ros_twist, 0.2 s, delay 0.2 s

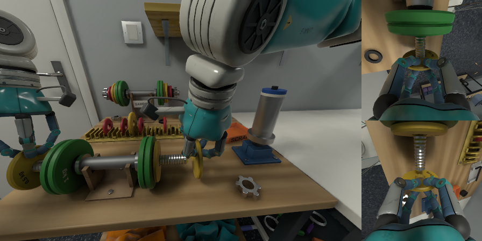R 365 -112 92, 33 -6 -94, 54 -81 24, 11, tips 0 -12 121, 12 0 122, 0 12 122, -12 0 121. L 439 228 93, -25 6 -97, -80 -58 17, 10, tips 0 11 122, 12 0 122, 0 -12 122, -13 0 122. Base. Head -14 24. Camera 167 -23 252, 89 -22 -40, -25 -97 0

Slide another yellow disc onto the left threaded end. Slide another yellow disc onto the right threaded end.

right_twist: {linear: {x: 0.000, y: 0.000, z: 0.000}, angular: {x: 0.00, y: 0.00, z: 0.00}}
right_gripper: {position: 0.000}
right_thumb: {thumb_x: 0.000, thumb_y: 0.000, thumb_z: 0.000}
right_index: {index_x: 0.000, index_y: 0.000, index_z: 0.000}
right_middle: {middle_x: 0.000, middle_y: 0.000, middle_z: 0.000}
right_ring: {ring_x: 0.000, ring_y: 0.000, ring_z: 0.000}
left_twist: {linear: {x: -0.009, y: -0.050, z: 0.002}, angular: {x: 0.00, y: 0.00, z: 0.00}}
left_gripper: {position: 0.000}
left_thumb: {thumb_x: 0.000, thumb_y: 0.000, thumb_z: 0.000}
left_index: {index_x: 0.000, index_y: 0.000, index_z: 0.000}
left_middle: {middle_x: 0.000, middle_y: 0.000, middle_z: 0.000}
left_ring: {ring_x: 0.000, ring_y: 0.000, ring_z: 0.000}
cmd_vel: {linear: {x: 0.000, y: 0.000}, angular: {z: 0.00}}
head: {pan: 0.00, tilt: 0.00}
